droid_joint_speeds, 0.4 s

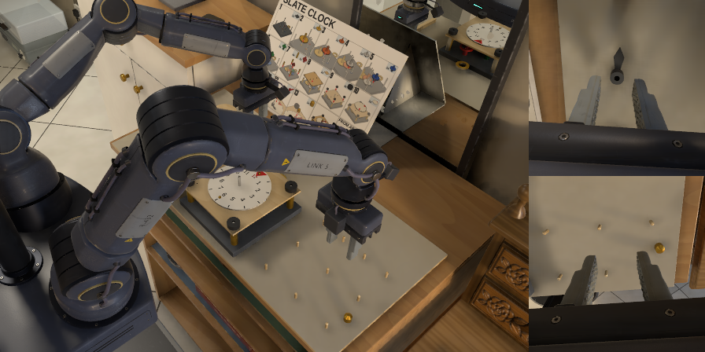R joints 15 21 -7 92 -19 61 -13, 446 -402 141, 0 0 -100, 1 -100 0, 40. L joints -2 68 32 56 -51 75 -51, 614 51 50, 0 0 -100, -100 -2 0, 32. Torso joints 480. Base. Camera -46 -748 914, 46 53 -71, 76 -65 1

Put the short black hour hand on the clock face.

[0.00, 0.00, 0.00, 0.00, 0.00, 0.00, 0.00, 0.64, 0.01, 0.03, -0.01, 0.01, -0.01, -0.04, 0.01, 0.71, 0.000, 0.000, 0.000, 0.000]
